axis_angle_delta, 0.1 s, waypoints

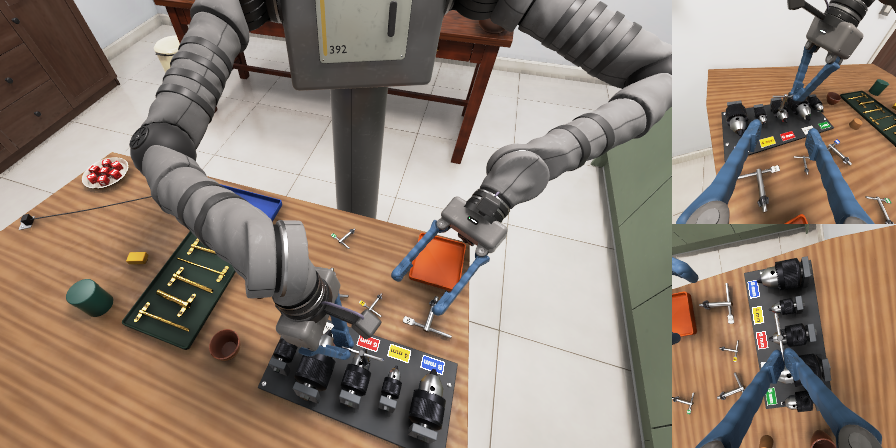R 640 -65 109, 9 27 -96, 93 -36 -1, 1. L 559 70 141, 59 -66 -47, -75 -66 0, 70. Camera 817 -55 667, -61 -2 -80, 2 100 -4

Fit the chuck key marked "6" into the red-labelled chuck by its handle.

right position: 0.0 0.0 1.2; rotation: -0.99 0.11 -0.01 2.6; gripper: 0.0
left position: 0.0 0.0 0.0
